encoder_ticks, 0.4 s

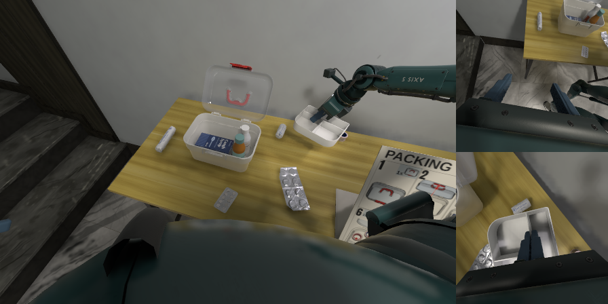R joints 95 73 -123 79 -69 41 -33, 503 -488 877, 37 18 -91, 46 -89 2, 1. L joints 16 111 -41 124 -50 26 -50, 377 350 988, 45 -46 -77, -71 -71 1, 80. Torso joints 425. Base. Head -19 51. Camera 101 -25 1347, 59 -21 -78, -33 -94 0
3132,2881,651,2944,1265,2517,1673,1,2228,3314,1581,3457,1482,2348,1478,80,425,0,0,2048,1830,2630

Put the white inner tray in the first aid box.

3230,2906,661,3217,903,2588,2285,0,2227,3313,1582,3457,1481,2347,1478,80,426,0,0,2048,1831,2630
